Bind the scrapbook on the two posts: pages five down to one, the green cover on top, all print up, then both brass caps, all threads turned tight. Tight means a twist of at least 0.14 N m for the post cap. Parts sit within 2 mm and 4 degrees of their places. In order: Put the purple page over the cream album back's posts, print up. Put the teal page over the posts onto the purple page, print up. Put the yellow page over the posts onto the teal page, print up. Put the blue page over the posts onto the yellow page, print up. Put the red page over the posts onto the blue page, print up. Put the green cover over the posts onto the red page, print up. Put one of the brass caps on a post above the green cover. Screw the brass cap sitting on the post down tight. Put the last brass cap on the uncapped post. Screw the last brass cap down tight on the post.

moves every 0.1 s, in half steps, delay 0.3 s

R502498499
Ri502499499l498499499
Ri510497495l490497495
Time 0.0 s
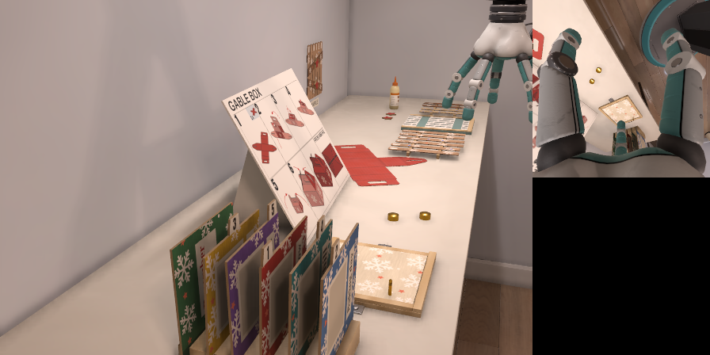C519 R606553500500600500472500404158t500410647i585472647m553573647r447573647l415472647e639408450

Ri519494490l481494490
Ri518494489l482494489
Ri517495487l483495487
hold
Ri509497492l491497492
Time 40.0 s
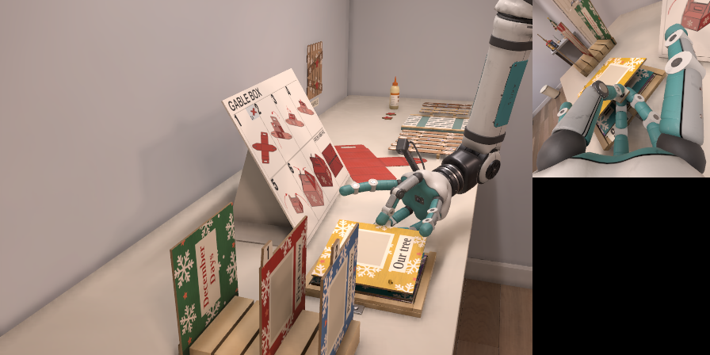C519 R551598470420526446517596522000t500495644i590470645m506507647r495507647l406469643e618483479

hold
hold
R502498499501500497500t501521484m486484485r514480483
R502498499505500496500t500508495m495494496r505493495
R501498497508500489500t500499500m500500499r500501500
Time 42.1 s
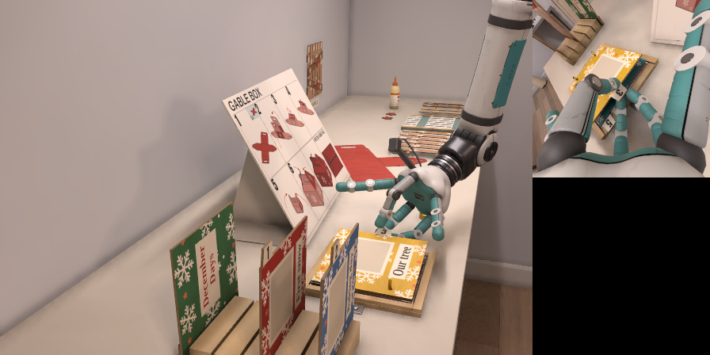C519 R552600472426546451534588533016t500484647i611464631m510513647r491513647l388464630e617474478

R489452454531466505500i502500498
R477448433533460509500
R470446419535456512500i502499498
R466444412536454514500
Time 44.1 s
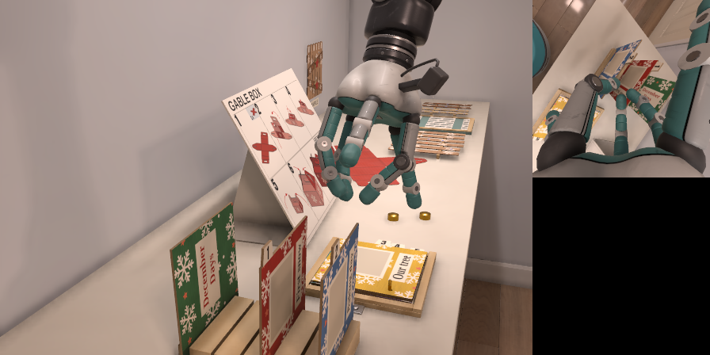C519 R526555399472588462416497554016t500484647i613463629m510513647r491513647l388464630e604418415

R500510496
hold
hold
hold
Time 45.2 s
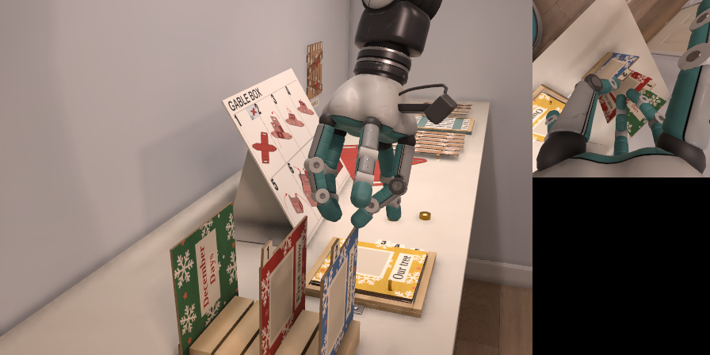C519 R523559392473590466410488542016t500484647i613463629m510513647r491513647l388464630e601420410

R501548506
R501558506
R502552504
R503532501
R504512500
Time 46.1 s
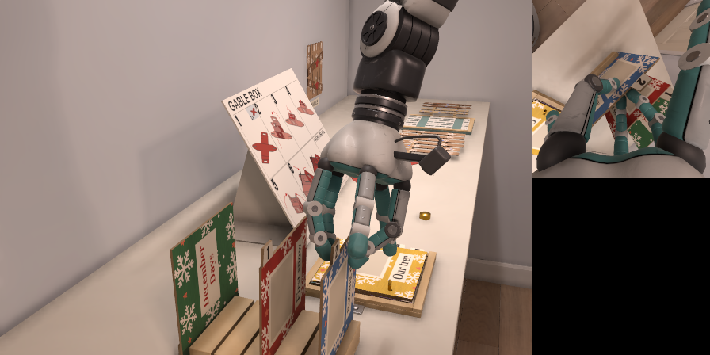C519 R523572392472590466410488542016t500484647i613463629m510513647r491513647l388464630e594429410

Rt500506500m497496500r504495500
hold
Rt500506499m497496500r504494499
Rt500506500m496496500r505493502
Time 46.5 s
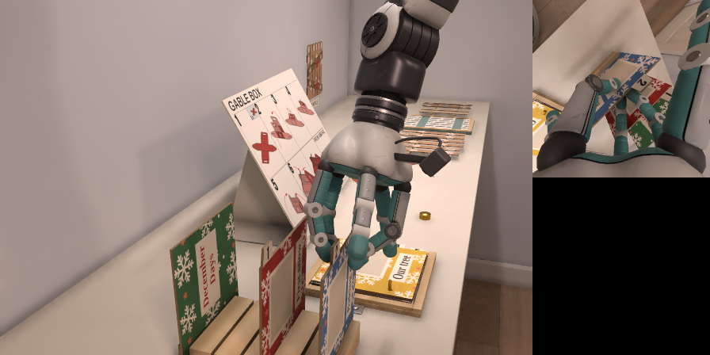C519 R523572392472590466410488542014t500485647i613463629m509513647r491512647l388464630e594429410

Rt500505500m496496500
Rt500500499m495494501r502498497
Rt500507495i499500501m494493495r508490493
Rt500520486i496501504m488485486r514481486l504501503
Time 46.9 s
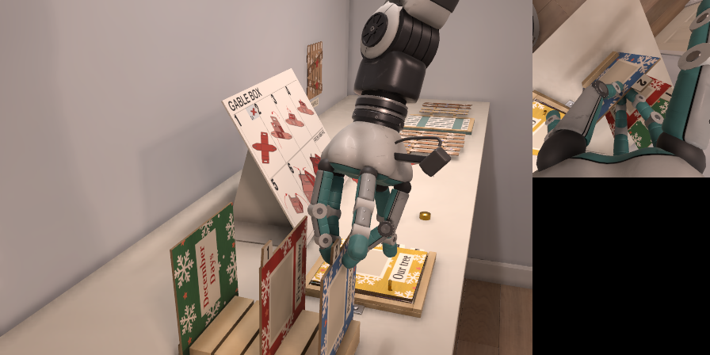C519 R523572392472590466410488542004t500492648i613463629m507509648r494508651l388464630e594429410

Rt500530477i494502505m483479477r521474478l506502505
Rt500531475i493502506m482477476r522472475l506502505
Ri494502505r521471474l506502505
Ri494502505l506502505
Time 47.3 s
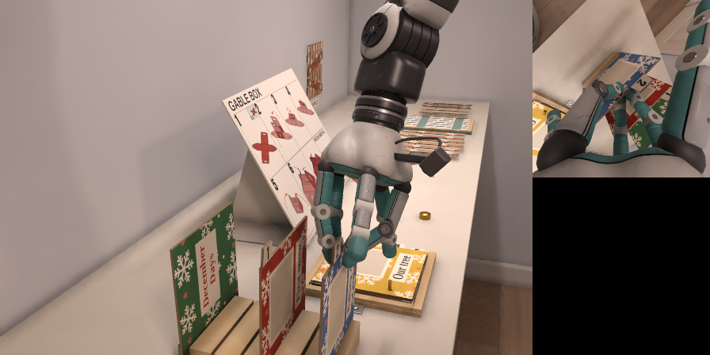C519 R523572392472590466410488542000t500493646i611464631m506506648r495506650l390464632e594429410

Ri494502505l506502504
Ri494502504l506502504
R503494501i497501502l506502504
R503480501i498501501r521471473l507502504
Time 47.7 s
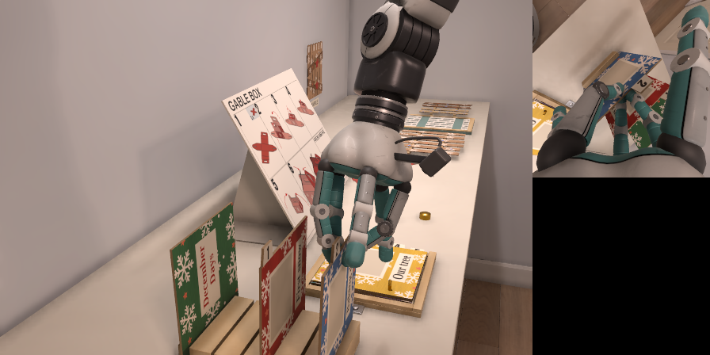C519 R523572392472590466410488542000t500494646i604466637m506506647r495506650l397467637e594429410

R504460503i497501502l506502504
R506438508497502499500
R509428518492506497500t500529476i496501502m482478478l503501502
R516442537486512494500i498500501l501500500
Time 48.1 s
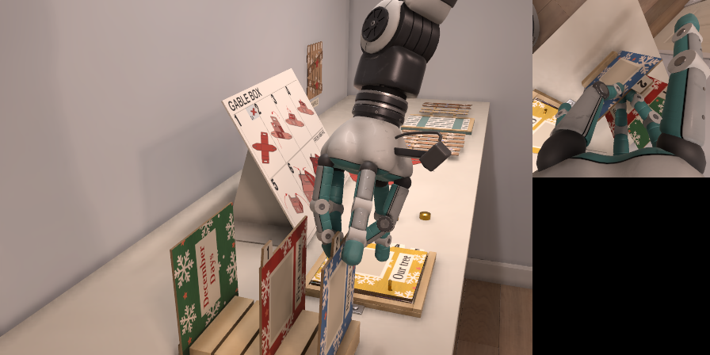C519 R523570392472590466410488542000t500494646i599468641m506506647r495506650l405469642e595428410

R522470556478520491500
R524492564475524490500i498501501r521470473
R524504564472524489500i498501501l502501501
R526512563472524489500
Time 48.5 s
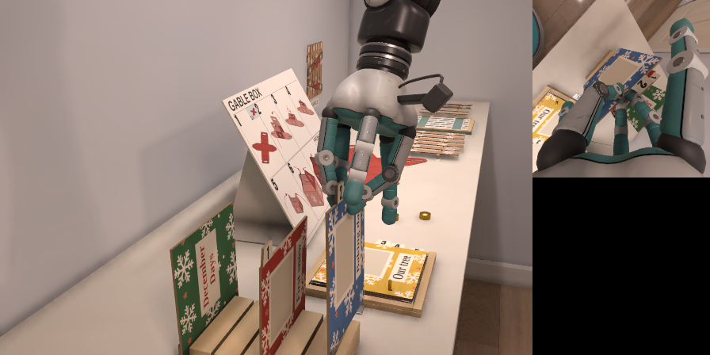C519 R525557397472588462413494548000t500494646i595469643m506506647r496506650l408470644e602420413

R526516563474524488500i498501501r521470472l503501501
R526516563475524490500
R526518563475524490500
R528520562475524490500
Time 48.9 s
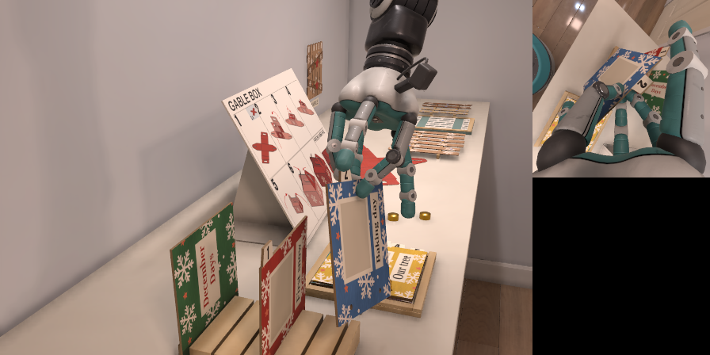C519 R530559411471581450423512563000t500494646i593470644m506506647r496506650l410471645e602422424

R528520562474524488500
R526520563472524489500
R526522563473524491500t501529477i498500500
R525524561475524490500
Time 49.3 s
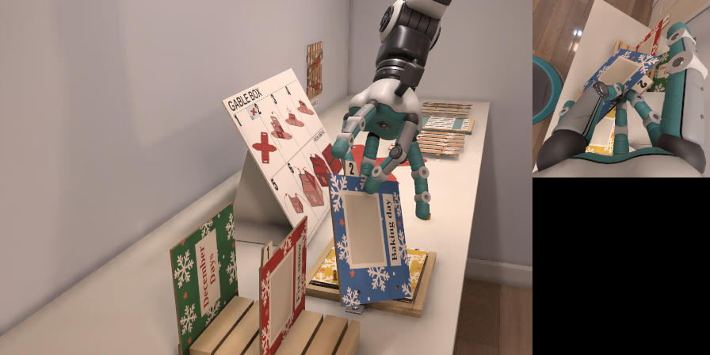C519 R535563424468574440437531572000t500494646i592470644m506506647r496506650l411471645e602428437

R527522560475524490500t501528477i498501501r521469471
R527522560475524490500
R527524560474524488500
R525524561474526488500
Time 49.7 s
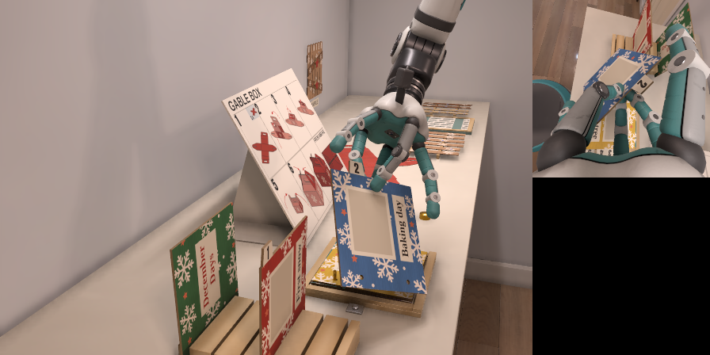C519 R540568437462564433454550574000t500494646i590471645m506506647r496506650l411471645e603437450

R525524561475526490500
R526524559475524490500
R526524559475524490500
R524526559475524490500
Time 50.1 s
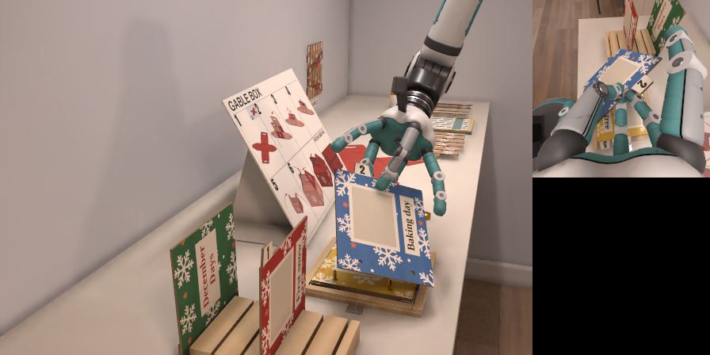C519 R545573450454554430473567569000t500494646i589471645m506506647r496506650l411471645e607446461

R523528558475524490500
R522532556474526488500
R522534556474526488500t501528478m482479479r522468470
R522534551475526490500
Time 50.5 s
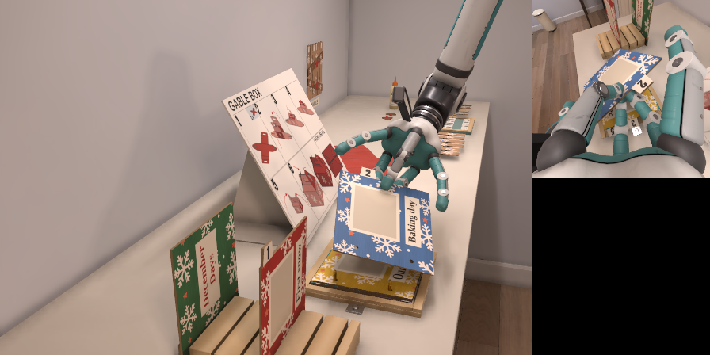C519 R550578464445544429490581558000t500494646i589471645m506506647r496506650l411471645e612457472

R519534544476524492500
R513532532479520493500
R506530517483516493500
R500524500487512495500
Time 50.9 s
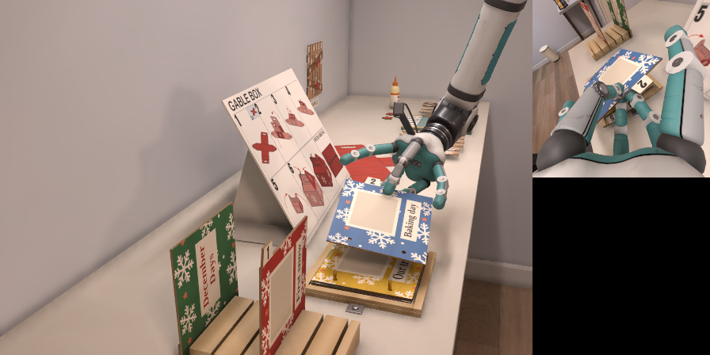C519 R554585475435536433507591542000t500494646i589471645m506506647r496506650l411471645e619470479

R497518488490510498500
R498510487
R499500494499502498500
hold
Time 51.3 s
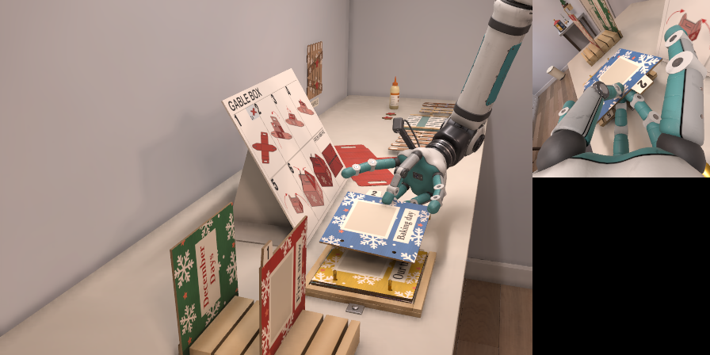C519 R554592479430531436515595529000t500494646i589471645m506506647r496506650l411471645e622480481

Rt501528478r522468469
Rt501528478
Rt501528478m483479480
R501498497t501528478
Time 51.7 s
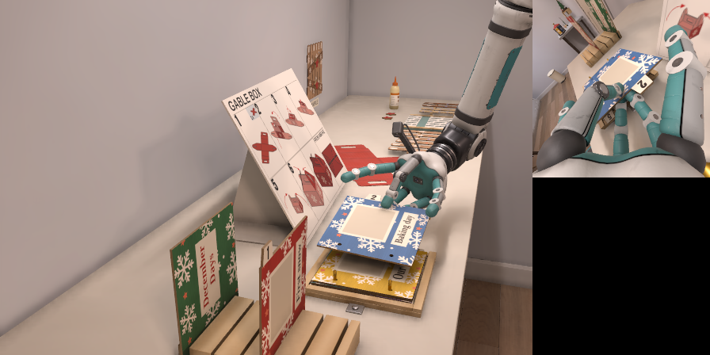C519 R554593478429531437516595528000t500494646i589471645m506506647r496506650l411471645e621481481

R500498496t501528478r522467468
Rt501528478
Rt502528478
Rt502528478
Rt502528478m483480480
R495498485501496497500t502528478
R486496462503492492500t502528478
R480498450503492492500t502528478
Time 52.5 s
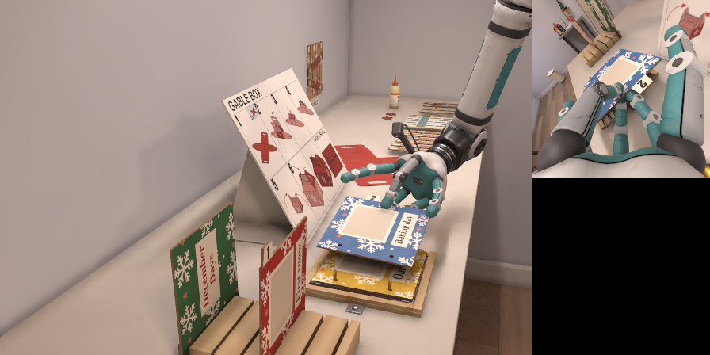C519 R554593477429531437516595528000t500494646i589471645m506506647r496506650l411471645e621481481

R482500453502496495500t502528478
R488502466t502528478r522467467
R494502478t502527478
R497504490t502527478
